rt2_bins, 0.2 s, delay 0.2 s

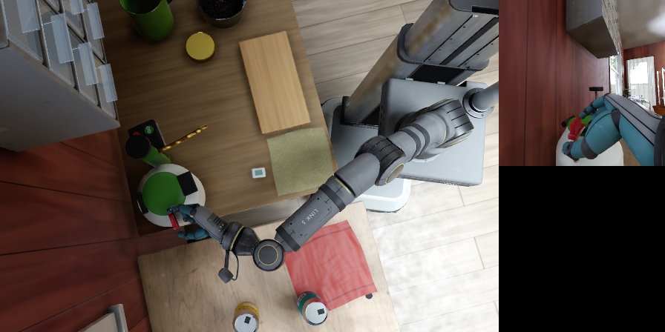R 384 -608 1078, 19 -83 -52, -79 -44 42, 30, tips 13 10 104, 13 69 105, 5 37 63. Camera 364 -442 2000, -13 -3 -99, -13 99 -1

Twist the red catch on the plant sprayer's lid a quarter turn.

0 128 128 128 128 128 128 186 128 129 128 128 126 128 128 128 128
